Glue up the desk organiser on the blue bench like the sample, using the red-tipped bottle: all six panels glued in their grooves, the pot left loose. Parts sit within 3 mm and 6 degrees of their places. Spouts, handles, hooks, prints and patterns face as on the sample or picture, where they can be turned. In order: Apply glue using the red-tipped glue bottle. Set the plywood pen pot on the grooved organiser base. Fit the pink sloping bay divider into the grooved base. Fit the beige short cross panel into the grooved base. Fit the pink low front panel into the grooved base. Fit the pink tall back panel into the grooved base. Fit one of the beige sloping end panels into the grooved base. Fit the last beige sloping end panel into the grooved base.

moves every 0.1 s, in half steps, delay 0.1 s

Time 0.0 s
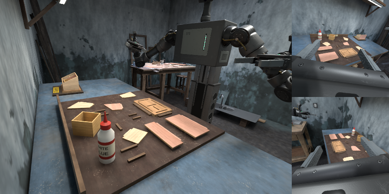C520 R487501490525511404408472473110e488531603 L593507380400507494494501600110e691542421

hold
B505500500
B518500499
B534500498
B546500497
B550500497
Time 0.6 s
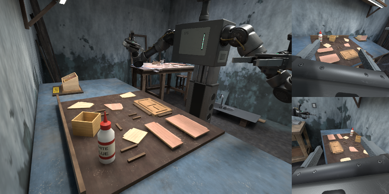C520 R480500485524511404408471473110e482531599 L586507375400507494494501600110e685542417

B544500497
B532500497
B516500499
B507500509
B508500526
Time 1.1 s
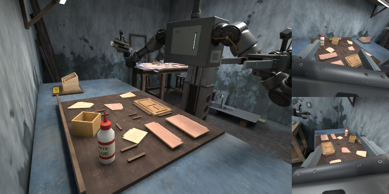C520 R464502475524511404408472474110e467531588 L569508363400507495495501600110e669542404

L504500500 B514501544
R496504491 B520501557
B522501560
R500500496 B521501557
L503498503 B516501546
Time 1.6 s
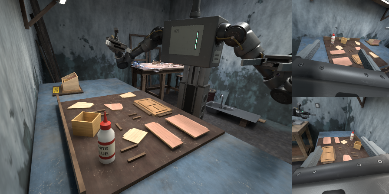C520 R466501451539511408413472460110e451531563 L587508357402507480480501598110e678542413

B510500528
R501498506
L496498502
hold
hold
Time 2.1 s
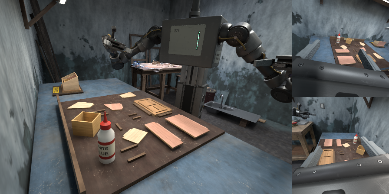C520 R468501437547511412417472452110e442531547 L597507355405507471471501596110e683542418

hold
R501500497505502498480 L484498494501500497460
R500500496512504497500 L463494491501502497460
R502498490522506495500 L434492481500504496460
R505500482529508491500 L413496474502504495471
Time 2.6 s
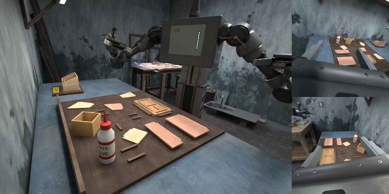C520 R469501437545515412416476452102e441529547 L592507353404508472472501596088e682541415

R508502474533510491500 L400500469
R512504468535510491500 L396504468503502497500
R516506462535510491500 L394506469
R517508459535510491500e470444419 L394510469500502496500e421502428
R518512457535510491500e473436422 L392514470
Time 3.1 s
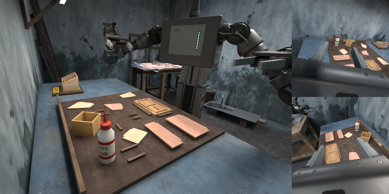C520 R472502429540537417411497455090e433518533 L566507346404512474474500597066e671538395

R517514455537512490500e477434425 L394516469501502497500
R520518456537512490500e483434424 L394520469501502497500
R519518459535510491500e489438428 L396522468
R518522463535510491500e494436433 L396528470501500497500
R515524469535510491500e499442439 L396532470503500497500
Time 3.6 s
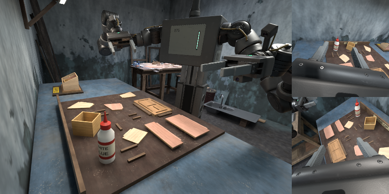C520 R476506418537559428408518467090e428502513 L539512337404515476476501597066e647541382

R512524477533510491500e502444446 L397534472503502497500
R509526485532510492500e503454459 L397538472501502497500
R506522493525508493500e503466472 L402544472501502497500
R503514497517506494500e501476484 L404550473500502496500
R502506499e500484491 L410558475
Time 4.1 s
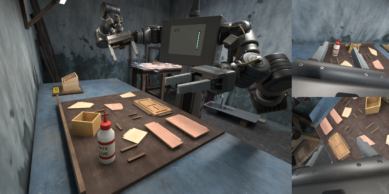C520 R479513413537573443407532481090e428489501 L514522330404518478478500598066e623543378

L412566476501500497500
R501500502500500500500 L422576478501500497500
L433586482501502497500
R500500500 L448592486501502497500
L460594490503502497500
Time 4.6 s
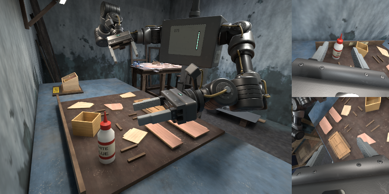C520 R479513413537574444407533483090e428487500 L494540324404520480480500598066e606542378

L475578494501500497500
L487556495
L494530501499500498500
hold
hold
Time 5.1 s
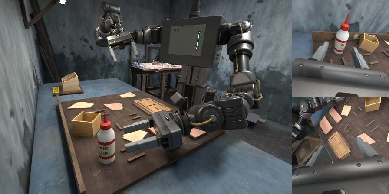C520 R479513413537574444407533483090e428487500 L489555323404522481480500598066e600542379

hold
L493502499502500499496
L483504497
L467506495500500500500
L455508492
L448510493
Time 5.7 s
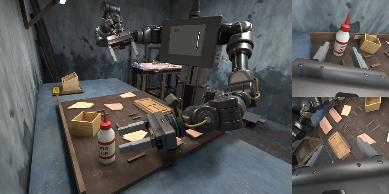C520 R479513413537574444407533483090e428487500 L484556322404523481480500598062e597540379

L450510492e453462488
L462508493e464466488
L477504493e476474491
L488502499
hold
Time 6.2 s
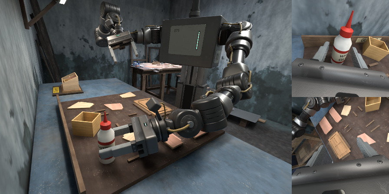C520 R479513413537574444407533483090e428487500 L474558320404523481480500598062e586532376

hold
L500500500500500500472
hold
hold
hold
hold
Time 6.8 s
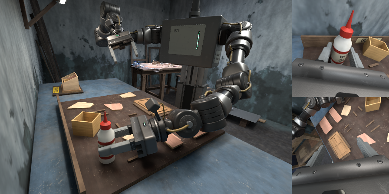C520 R479513413537574444407533483090e428487500 L474558320405523481480500598040e585532376

hold
L501496502502500499500
L500480504514506498500
L502458510530512498500e504458470
L507436525538514496500
L515432544539514493500
